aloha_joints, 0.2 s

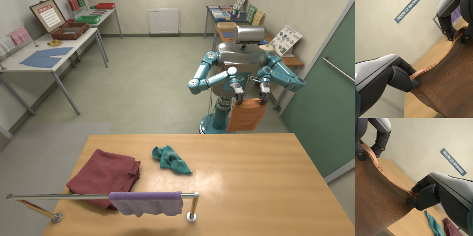R joints 75 32 -62 135 22 -103 69, 494 -93 1054, 40 4 -92, 91 9 40, 3, tips 17 37 124, 22 54 125, 5 55 124. L joints 81 30 -68 133 23 -103 74, 494 69 1055, 40 -5 -91, -91 10 -41, 3, tips 16 -36 124, 21 -54 125, 5 -55 124. Torso joints 276. Base. Camera 1347 -516 1793, -70 0 -72, 1 100 -1
[1.407, 0.519, -1.192, 2.324, 0.407, -1.789, 1.299, 0.03, 0.016, -0.036, 0.124, 0.021, -0.054, 0.125, 0.005, -0.055, 0.124, 1.301, 0.567, -1.076, 2.363, 0.383, -1.794, 1.204, 0.03, 0.017, 0.037, 0.124, 0.022, 0.054, 0.125, 0.005, 0.055, 0.124, 0.276, 0.000, 0.000, 0.000]

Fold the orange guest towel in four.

[1.396, 0.523, -1.203, 2.316, 0.387, -1.771, 1.298, 0.00, 0.017, -0.056, 0.117, 0.020, -0.044, 0.120, 0.005, -0.050, 0.122, 1.288, 0.573, -1.089, 2.360, 0.357, -1.775, 1.206, 0.00, 0.017, 0.056, 0.117, 0.020, 0.044, 0.121, 0.005, 0.051, 0.122, 0.276, 0.000, 0.000, 0.000]
